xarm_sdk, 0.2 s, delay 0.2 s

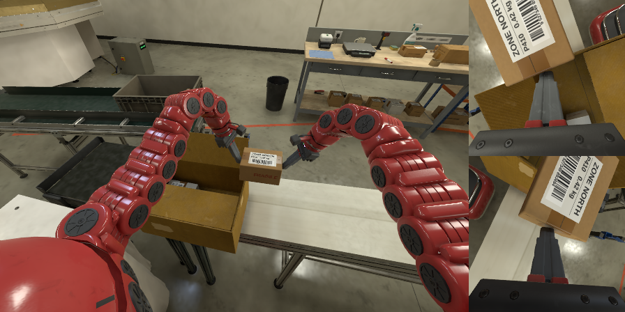R 667 -48 322, 6 43 -90, 91 36 23, 0. L 660 128 317, 2 -37 -93, -96 25 -13, 0. Camera 165 20 843, 69 17 -71, 24 -97 0
right.set_servo_cartesian([667.1, -47.6, 321.5, 166.0, -21.4, 116.8])
right.set_gripper_position(0)
left.set_servo_cartesian([660.3, 127.7, 316.8, -172.3, -20.4, -107.5])
left.set_gripper_position(0)

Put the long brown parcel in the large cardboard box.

right.set_servo_cartesian([657.7, 59.0, 312.9, 167.2, -18.5, 115.7])
left.set_servo_cartesian([652.8, 217.7, 306.2, -172.3, -20.3, -109.3])
